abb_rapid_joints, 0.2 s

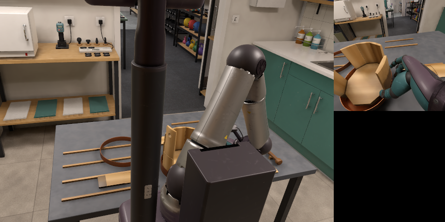R joints 61 33 -8 119 74 63 -93, 350 -225 75, 23 63 -74, 94 -33 1, 50, tips 15 2 124, 15 91 126, 6 43 72, -10 40 62, -22 40 56. Torso joints 669. Base. Camera -422 251 729, 83 -30 -47, -31 -95 7
MoveAbsJ [61.2,33.4,-8.2,119.3,74.4,62.9,-92.9], vmax, fine, tool0;
g_MoveTo 50.0;
Set_thumb [14.6,2.1,124.4];
Set_index [14.9,90.8,125.6];
Set_middle [6.3,43.4,72.2];
Set_ring [-9.6,40.4,61.9];
Set_little [-21.5,39.8,55.6];
Set_torso [668.9];
Set_base [0.0,0.0,0.0];

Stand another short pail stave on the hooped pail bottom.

g_MoveTo 49.5;
Set_thumb [14.7,2.6,124.4];
Set_index [15.0,91.4,125.4];
Set_middle [6.3,43.6,74.0];
Set_ring [-9.6,40.7,65.4];
Set_little [-21.7,39.7,58.7];
Set_base [0.0,-0.1,0.0];
